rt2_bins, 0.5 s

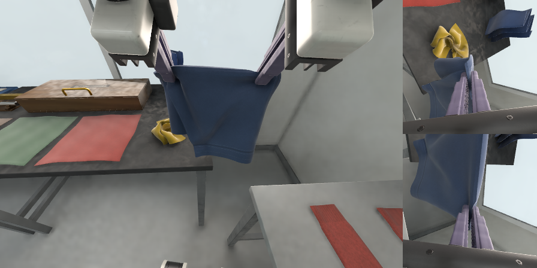R 451 -91 340, 64 3 -76, 76 -1 64, 7. L 450 109 338, 64 3 -77, 77 -1 64, 7. Base. Head 6 43. Camera 153 8 441, 73 7 -68, 10 -100 0

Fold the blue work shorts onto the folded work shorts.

0 128 128 128 128 128 128 241 128 128 128 128 128 128 246 128 128 134 128 128
